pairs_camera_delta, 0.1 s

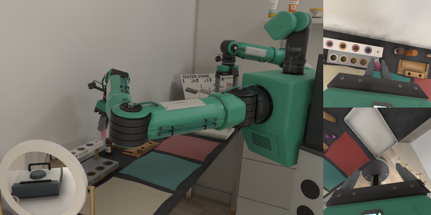R 327 -94 1547, -3 97 26, 83 -12 55, 110. L -231 76 1199, -33 86 40, 46 -22 86, 18. Base. Camera 567, 3 -97 -26

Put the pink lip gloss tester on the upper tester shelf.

R: position x=+0 y=+0 z=+0 rotation rx=+0.0 ry=+0.0 rz=+0.1 | L: position x=-34 y=+8 z=-40 rotation rx=-0.6 ry=-0.2 rz=+0.3 grip=-18
